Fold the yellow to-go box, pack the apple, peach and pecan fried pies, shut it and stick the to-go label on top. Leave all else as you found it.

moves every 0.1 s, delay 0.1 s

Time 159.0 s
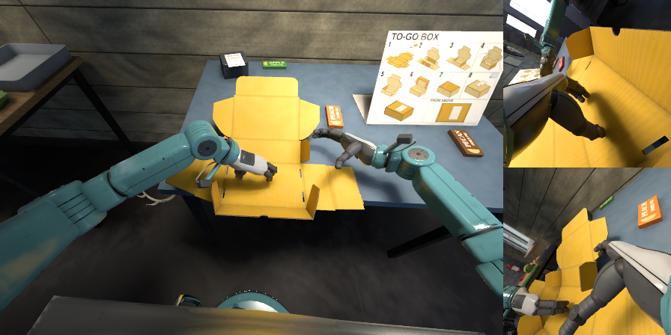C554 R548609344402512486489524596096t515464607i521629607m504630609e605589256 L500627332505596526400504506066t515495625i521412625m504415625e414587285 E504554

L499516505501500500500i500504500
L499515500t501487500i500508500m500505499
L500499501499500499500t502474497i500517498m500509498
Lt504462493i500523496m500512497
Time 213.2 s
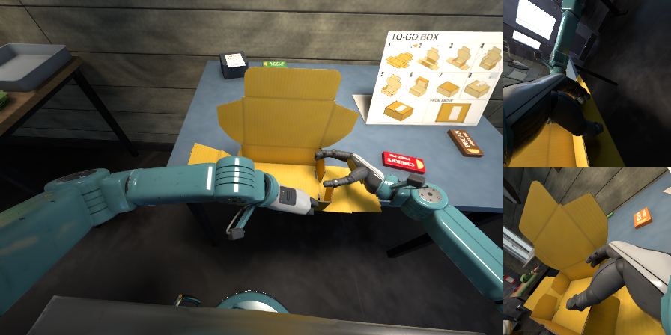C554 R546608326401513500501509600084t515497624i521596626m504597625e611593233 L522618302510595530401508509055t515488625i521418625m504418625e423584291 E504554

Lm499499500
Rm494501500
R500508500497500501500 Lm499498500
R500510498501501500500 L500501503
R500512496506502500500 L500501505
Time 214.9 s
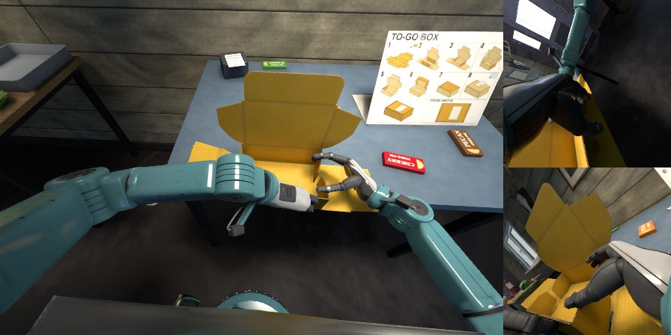C554 R544612325401512507506488599084t519498625i521596626m502597625e600602227 L522618303510595530401508509056t515488625i521418625m504417626e423584291 E504554

Rt490499499
R499507501500500500500t489499499m499497500
R500507502502500500500t489499498 L500501500
R500507503502500500500t488499498 L500501497m500499500
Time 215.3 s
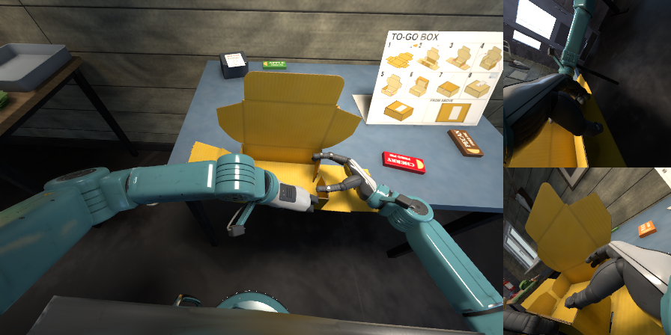C554 R544612325401512507506488599083t518498625i521596626m503596625e601602228 L522618303510595530401508509056t515488625i521418625m503417626e423584291 E504554

R499507502502500500500m499498500 L499499494m501500499
R499507501t487498498 L498493491m501501499
Rt486498498m500499500 L496484492
L494470500m500501500
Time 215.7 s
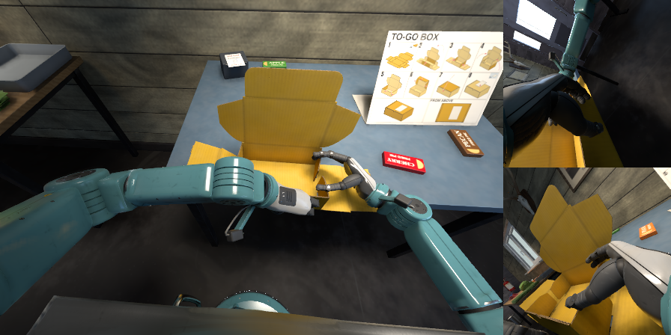C554 R544611326401512507506487599082t518498624i521596626m503595625e599602228 L522615300510595530401508509056t515488625i521418625m504417625e422584291 E504554

Rt486498498 L489461510
Rt486498498 L479463521500501499500
Rt485498498 L470472529500502497500
L463482534501503493500
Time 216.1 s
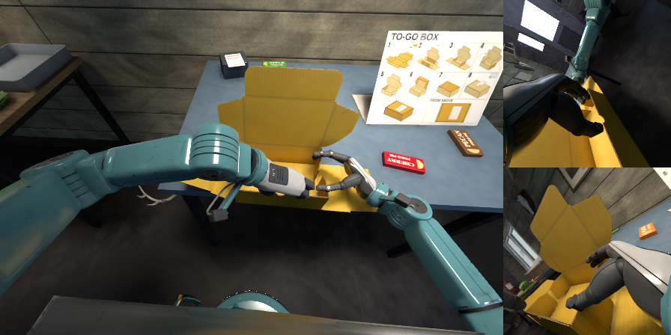C554 R544611326401512507506487599083t517498624i521596626m504596625e599602228 L515601306512594531401509509056t515488625i521418625m504417625e418576295 E504554

Rt485498498 L460490537501504490500
Rt485498498 L458493538501505488500
L458493539502505488500
Rm499499501 L459492539502505488500
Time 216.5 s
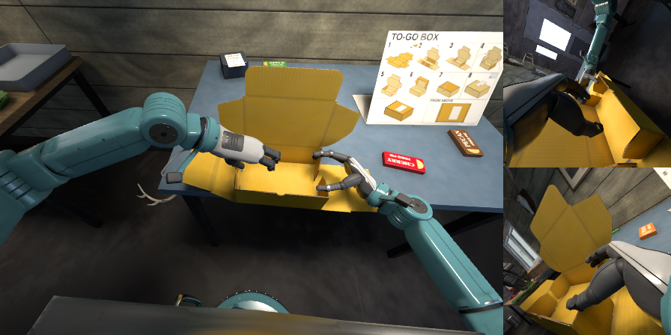C554 R544611326401512507506487599084t515497624i521596626m504596625e600602228 L498596321528591531404524516056t515488625i521418625m504418625e399570289 E504554

L458494537502506488500
L455500531502506488500
Rm499499500 L452505525502506488500
Rt485499498 L449511518502505488500
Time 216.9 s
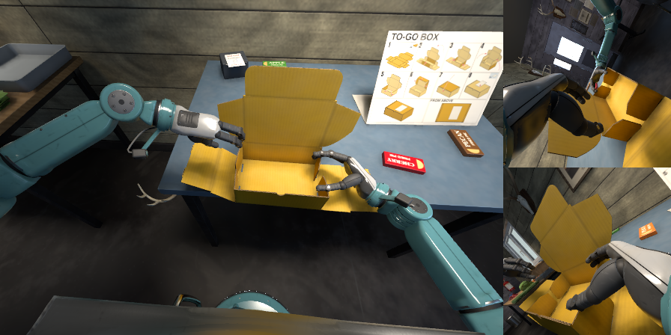C554 R544611326401512507506487599084t515497624i521596626m504596626e600602228 L480594335546584531411540524056t515488625i521418625m504418625e388569280 E504554

L448515514502505488500
Rt486499498 L448517512502506488500
Rt486499498 L449517512502506488500e502508496
Rm498498500 L450519512502506489500e507506504
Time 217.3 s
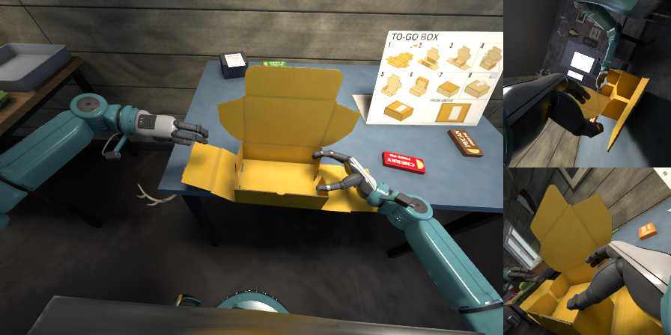C554 R544611326401512507506487599084t515498625i521596626m504597625e600602229 L457599341562573529422554532056t515488625i521418625m504418625e386575272 E504554

L454523512502505490500e514506512
Rt487498498 L467534510501503494500
L484545508
Rm499498500 L504545506
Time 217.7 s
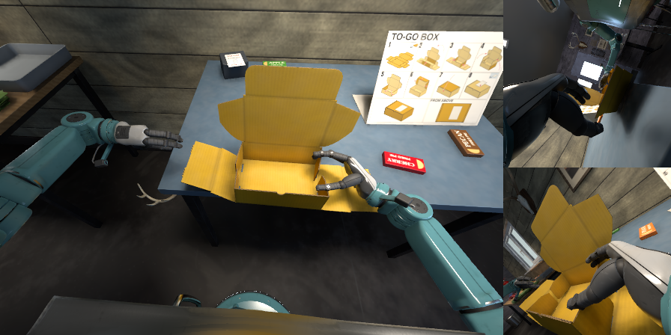C554 R544611326401512507506487599083t514498625i521596626m504597625e600602228 L440610345573563528432563537056t515488625i521418625m504418625e391578276 E504554

Rt487498497 L519536505
L528519503
L527505502
Rm499498500 L518500501
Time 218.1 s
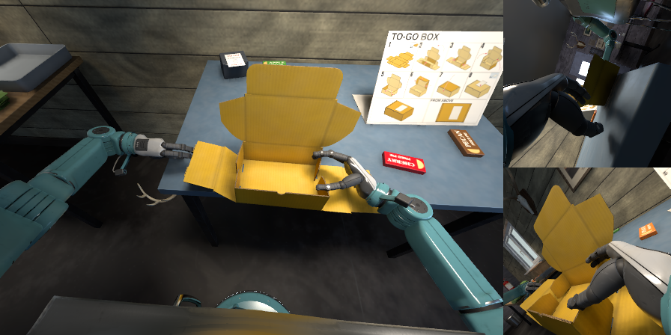C554 R544611326401512507506487599082t514499625i521596626m504596625e600602228 L447622347572563527431562537055t515488625i521418625m504418625e401582281 E504554

Rt488496497
Rt488495497 Lm500499501
hold
Rt488494498
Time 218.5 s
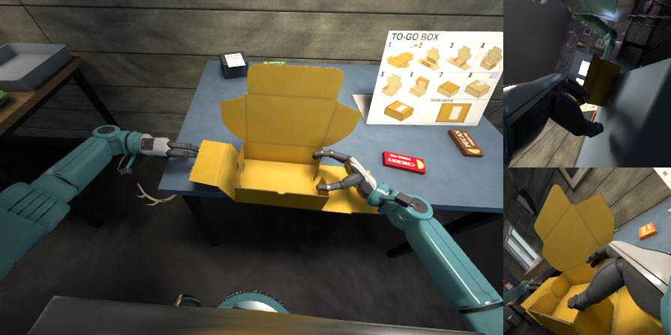C554 R544611326401512507506487599082t515499624i521596626m504596625e600602229 L450621347572563527431562537055t515488625i521418625m504418625e401583281 E504554

hold
L501496502500502500500m501499500
R499508497 L500487505500503500500
R499508497500500500500 L501481506499503500500
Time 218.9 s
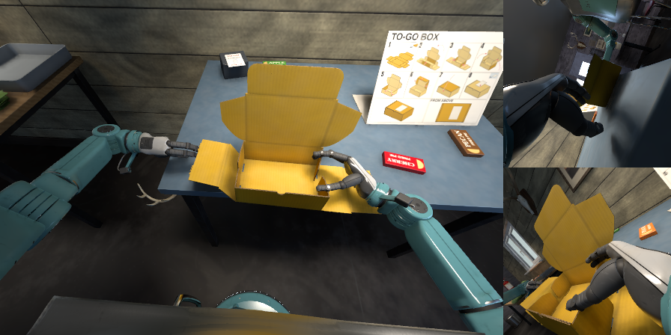C554 R544611326401512507506487599085t515496624i521596626m504596625e600602229 L450620348573563526432563538056t515488625i521418625m504418626e402583282 E504554

R498508497 L504480503498502500500
R498508497499500500500e500500499 L508481500497500500500e490494497
Rt488499498 L513483498496500501500m499500500
L518483497495500501500
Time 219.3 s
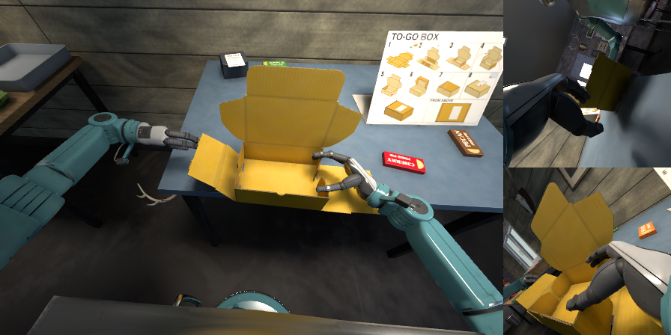C554 R544611325401512507506488599085t515496624i521596626m504596625e601601228 L452612348574564523433564537056t515488625i521418625m505417625e400580283 E504554

L523483497493500501500
R499508499501499500500 L529483497493500500500
L537483496493500500500
L541488495493500501500m500501500
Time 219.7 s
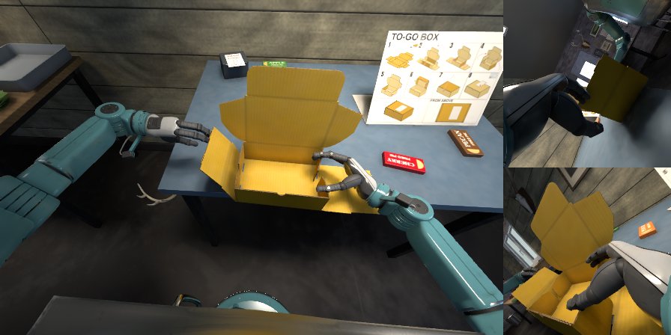C554 R544611325401512507505488599084t515497624i521596626m504596625e601601228 L463604347573566517432567531056t515488625i521418625m504417625e398579282 E504554

Rm498499501 L540495495493500501500
Rt489499497 L537501496495500500500m501501500e512504506
L534506497e512504505
L524506498
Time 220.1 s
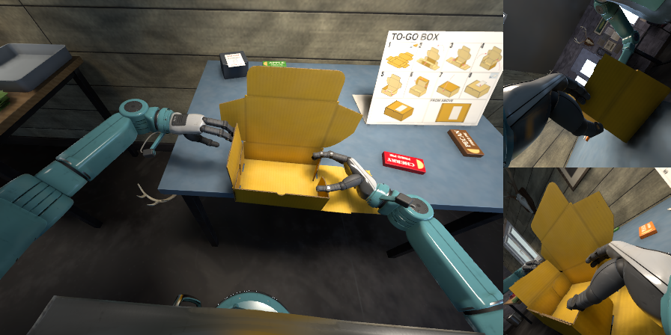C554 R544611325401512507505488599083t515499624i521596626m504597626e601601228 L479603345572568511432568525055t515488625i521418625m504418625e402581284 E504554

Rt489496498m499498500 L511503499
Lm500499500
Rt489495498
hold
Rm498498500 L507506500
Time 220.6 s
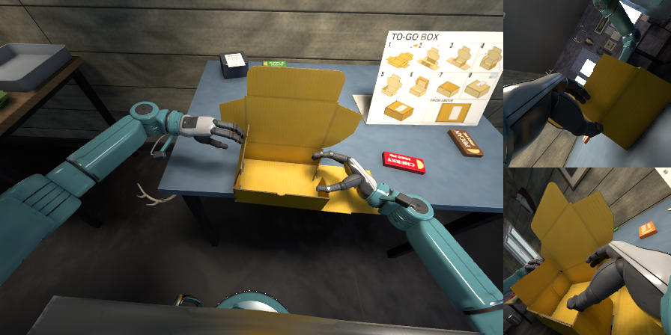C554 R544611325401512507505488599083t515498624i521596626m504596626e601601228 L484604344572568511432568526055t515488625i521418625m505418625e405582285 E504554

L516513498
Rt489497498 L521518497i501500501
L520520498
Rt489498498 L516516498502499505500
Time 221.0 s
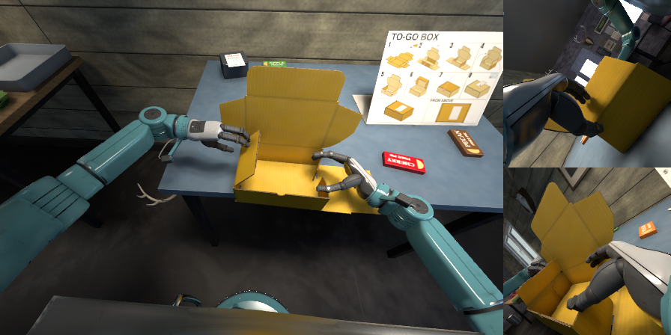C554 R544611325401512507505488599083t515498624i521596626m504596626e601601228 L489608343573568511432569525056t515488625i521417625m505417625e408584285 E504554

Rt489499498 L512511498506497511500
L509507498508495515500
Rt489499498m499498499 L507505498509494516500
L506505498509494516500e485485504
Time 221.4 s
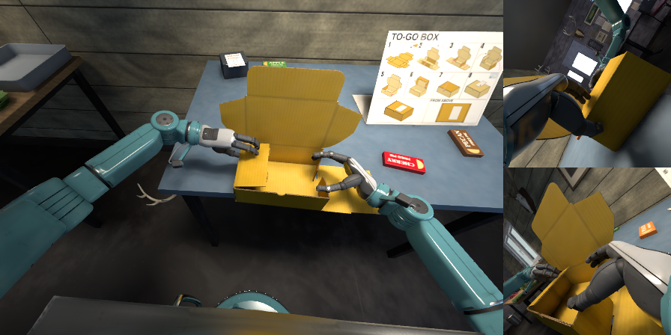C554 R544611325401512507505488599082t515499624i521596626m504596625e601601228 L494613343563576519423557527056t515489625i522417626m505417625e408584285 E504554

L505507498509494516500
L505508498509493516500i500501499
Rt490498499m499499501 L505509497509493516500
L504509496509492515500
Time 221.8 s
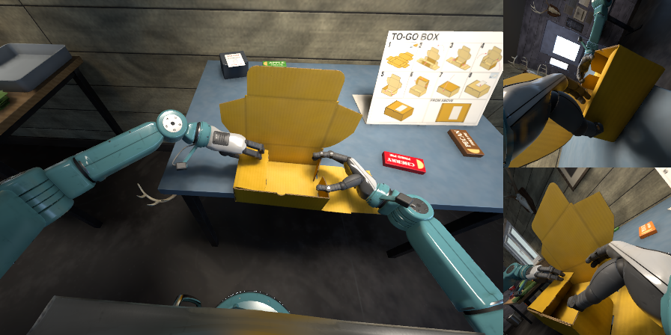C554 R544611325401512507505488599081t516500624i521596626m504596624e601601228 L495616342541585534409534525056t515489624i522418626m505417625e403578286 E504554

Rt490498498 L504509496509492515500
Rt490498498 L503510496510492514500
L503510497511491513500
R499508499 L502507498509493509500
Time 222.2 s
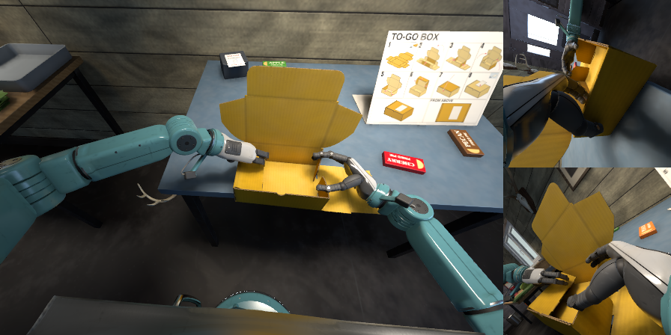C554 R544611325401512507505488599081t516501624i521596626m504597625e601601228 L496619341518585549402510517056t515489624i521418625m505417625e402573289 E504554

L501503500
Rm500498501
Li500500501
Rt491498499
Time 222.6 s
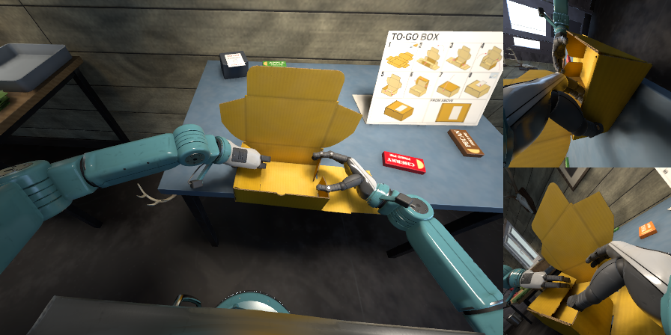C554 R544611325401512507505488599081t516501624i521596626m504596625e601601228 L496621340508582557401502512056t515489625i521418625m505417625e404576289 E504554

Rm499498500 Lt500499500m500501500
L499503502500499501500t500497500i500502500
L497504502t501493500i500505500m500502500
L496506502500499501500m500502499
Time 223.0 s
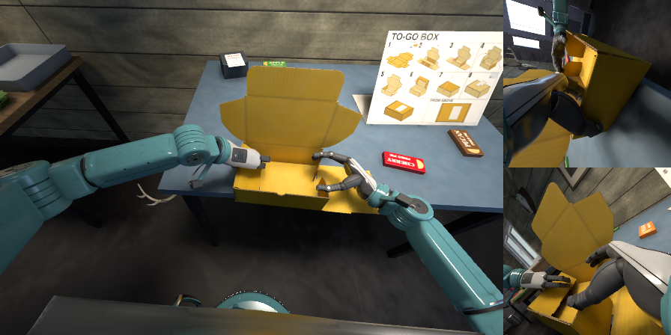C554 R544611325401512507505488599080t517501624i521596626m505596626e601601228 L496621341507582557401501511055t515488625i521417626m505418625e404576289 E504554

L495508502t500494499i500505499m500503499
L495509502t500495499i500506499m500503499
Rm498498499 L495509502t500496499i500506499m500503500
L495507502t500497500i500505500m500503500
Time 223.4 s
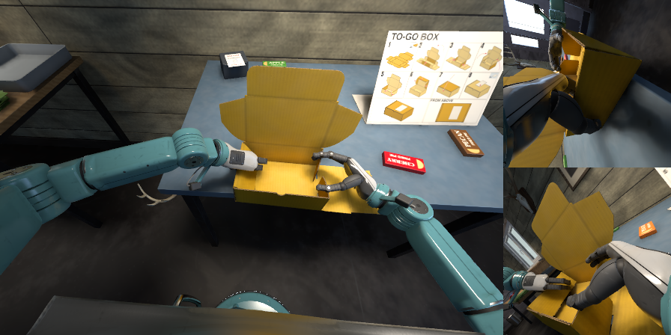C554 R544611325401512507505488599080t517501624i521596626m505596626e601601228 L494624341507582557401501511044t515480624i521421625m505421624e403577288 E504554

Rt491498499 L496506502t500497500i500505500m500503500
Rm498498500 L496506501t500497500
L496505501t500496500i500505500m500503500
Rt491498499 L496503501t500495499i500505499m500503500
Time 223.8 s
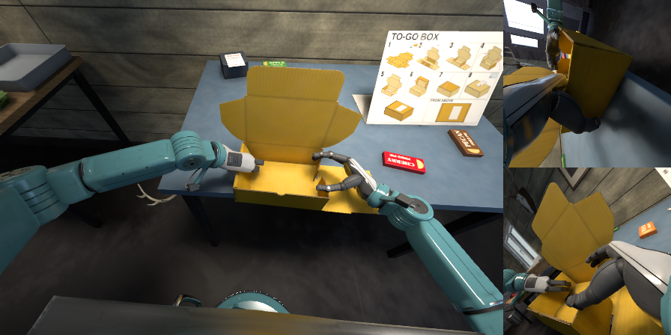C554 R544611325401512507505488599080t517500624i521596626m504596625e601601228 L492626341507582557401501511037t516477624i521425625m505425624e402577287 E504554

L497501501t500494499i500506499m500504500
Rt491497499m498498501 L497501501t500494499i500507499m500504500
L497501501t500494499i500508499
L497501501t500494499i500510499m500504500
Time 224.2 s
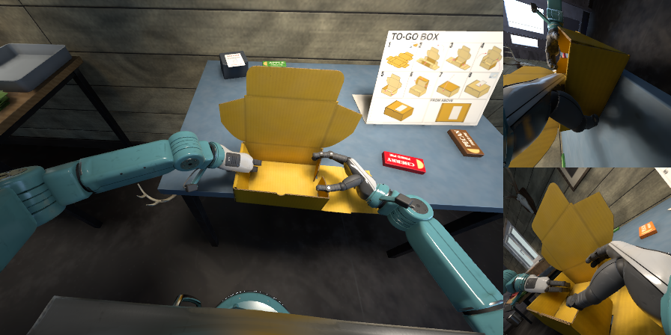C554 R544611325401512507505488599081t517500624i521596626m504596625e601601228 L491627341507582557401501511028t516471623i521426625m505428625e401577286 E504554

Lt500494499i500510499m500504499
Lt501494499i499511498m500505499
Lt501492498i499512498m500505499
Rt490497499m499499501 Lt501491498i499513498m500506499
Lt501490497i500514497
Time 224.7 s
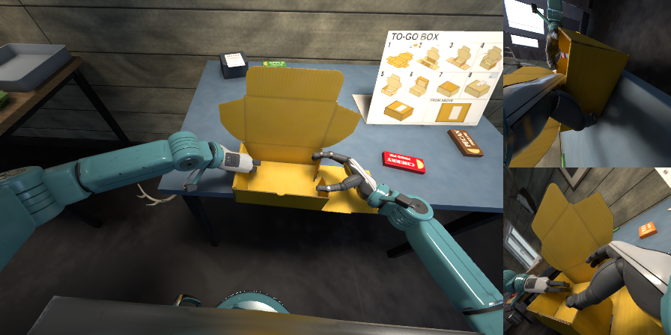C554 R544611325401512507505488599082t517499624i521596626m504596625e601601228 L491627341507582557401501511023t516468623i521429625m505431625e401577286 E504554

Lt501489497i500514497
Rm499498500 Lt501488496i500515496m500506498
Lt501487496
Rt490498499 Lt501486495i499516496
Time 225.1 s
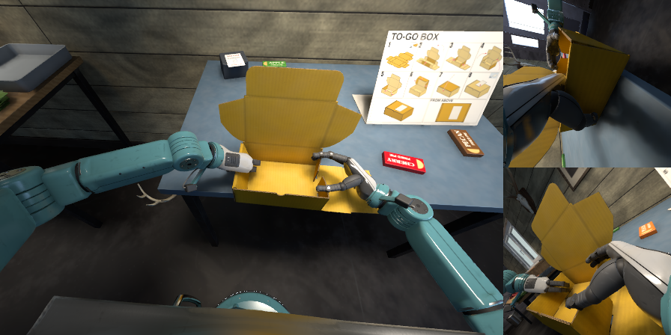C554 R544611325401512507505488599083t517498624i521596626m504596626e601601228 L491626341507582557401501511022t516468623i521429625m505431625e401577286 E504554

Lt501485495m500507498
Rm498498500 Lt501484495i499517496
Rm498498499
Lt502483494i500518495m500507498
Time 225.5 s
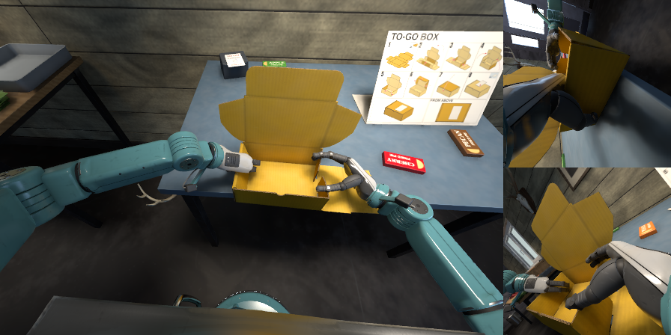C554 R544611325401512507505488599084t517497625i521596626m504596626e601601228 L491627341507582557401501511021t516467623i521430625m504432625e401577286 E504554

Lt502482493
Rt489498499 Lt502479492i500520494m500509497
Lt502478491m500509497
Lt502478491i499519494
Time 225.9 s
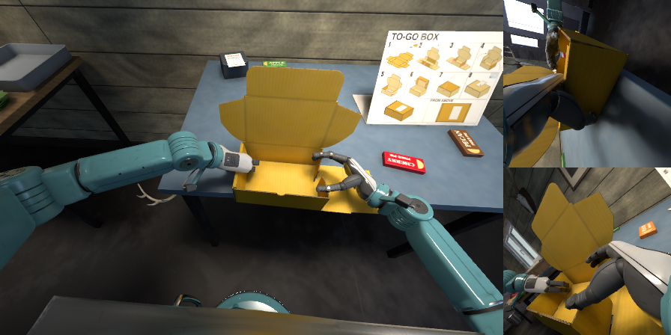C554 R544611325401512507505488599084t517497625i521596626m504596625e601601228 L490627341507582557401501511014t516465622i521435625m504436624e401577286 E504554

Lm500507498
Rm498499501 Lt502482493i499512496
Rt490500498 Lt503480491i499511496m500504499
Rm498499501 Lt503477489i499513495m500505498
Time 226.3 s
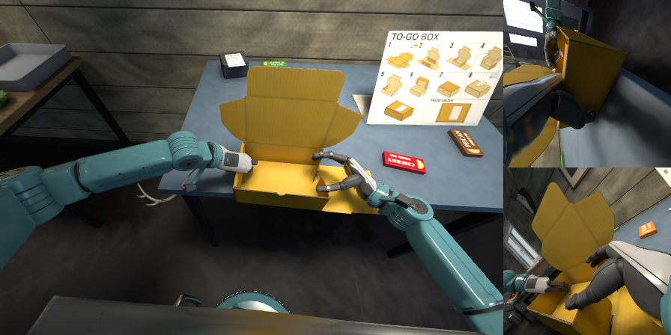C554 R544611325401512507505488599085t517496625i521596626m504596625e601601228 L490627342506582557401500510004t515461621i521442623m504441623e401577286 E504554

Lt504476488
Rt489498498 Lt504473488i499516494m500508498
Lt504473487
Li500517493m501509497
hold
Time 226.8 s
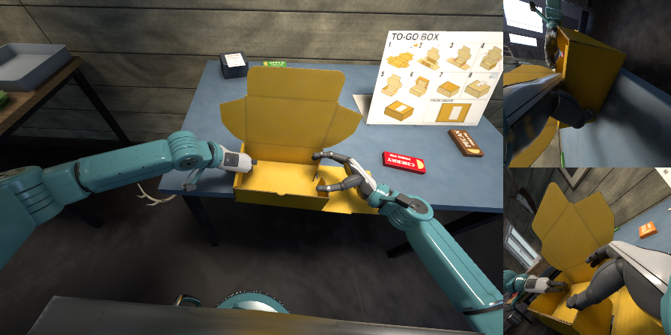C554 R544611325401512507505488599082t517499624i521596626m504596626e601601228 L490627341506582557401500510003t515460622i520442624m504441624e401577286 E504554

Rt489496499
Rm499498500
hold
Rt490498498
hold
Rt489499498
hold
L502502499503500500500
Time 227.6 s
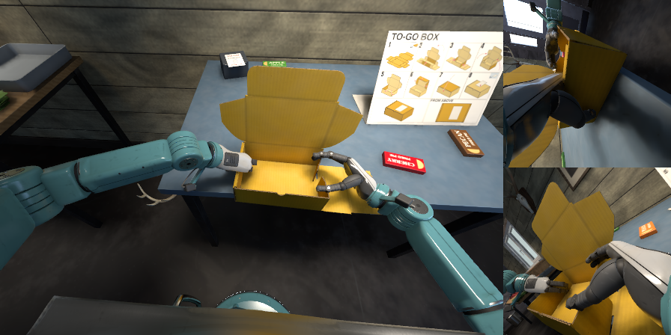C554 R544611325401512507505488599083t517498624i521596626m504596625e601601228 L490627342506582557401500510003t516461622i522442624m505442624e401576286 E504554

L502503498508500499500
Rm499499499 L502505498512500498500
L501507497514501499500
L501509497513501499500i497518492
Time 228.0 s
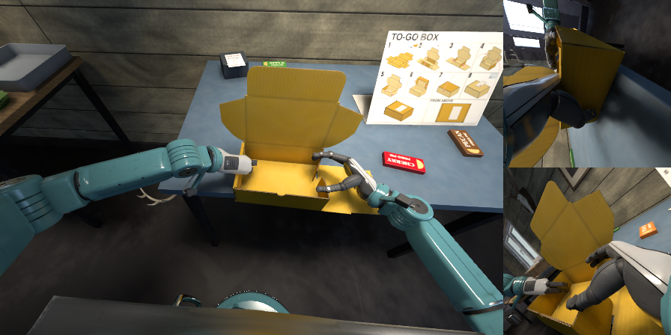C554 R544611325401512507505487599084t515497624i521596626m505596625e601601229 L490626342507575565400501509003t516461622i522443624m505442624e400579284 E504554

Rt491499499 L501511498510501499500
Rt491500499m496500501 L500512499
hold
Rt491501499 L500511500508502499500
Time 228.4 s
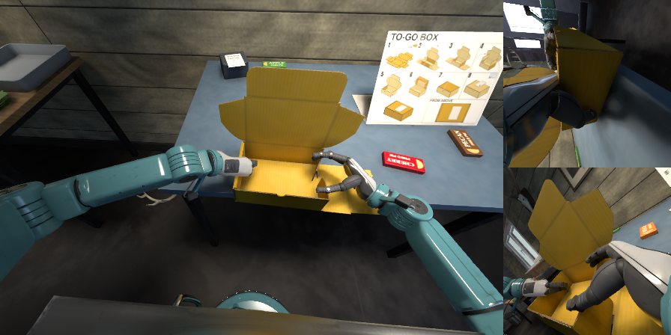C554 R543611325401512507505487599084t515496624i521596626m506595625e601601228 L491626341506573569400500509003t516463623i516445623m505443623e400582282 E504554

Rm495501500
hold
Rt492501499
Rm495501500 L499511500
hold
Rt492500500
hold
